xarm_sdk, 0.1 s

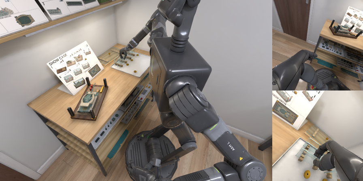R 206 -714 83, 6 -4 -100, 81 -58 7, 6, tips 15 36 124, 23 57 125, 6 57 125, -10 40 66, -21 39 60. L 153 257 55, -21 -72 -66, -97 9 21, 96, tips 15 12 123, 21 -106 124, 4 -106 125, -13 -107 122, -28 -104 102. Base. Camera 214 495 804, -8 -71 -70, -99 11 1
right.set_servo_cartesian([206.4, -713.8, 83.0, 175.8, -0.2, 54.5])
right.set_gripper_position(55)
right.move_thumb(14.9, 36.2, 124.4)
right.move_index(23.4, 57.4, 125.4)
right.move_middle(6.1, 57.4, 124.9)
right.move_ring(-10.1, 40.2, 66.4)
right.move_little(-21.0, 38.7, 59.6)
left.set_servo_cartesian([152.7, 256.9, 54.9, 162.2, -46.3, -82.3])
left.set_gripper_position(850)
left.move_thumb(15.1, 12.0, 123.1)
left.move_index(21.1, -105.7, 124.2)
left.move_middle(4.0, -106.2, 125.3)
left.move_ring(-12.5, -106.9, 121.5)
left.move_little(-28.1, -104.4, 102.2)
base.move(0.0, 0.0, 0.0)

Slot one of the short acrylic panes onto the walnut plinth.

right.set_servo_cartesian([206.5, -713.8, 82.8, 175.8, -0.1, 54.5])
right.set_gripper_position(56)
right.move_middle(6.4, 57.8, 125.3)
right.move_ring(-10.2, 40.2, 66.8)
right.move_little(-21.3, 38.9, 59.3)
left.set_servo_cartesian([152.7, 257.2, 54.8, 162.3, -46.4, -82.3])
base.move(0.1, 0.0, 0.0)
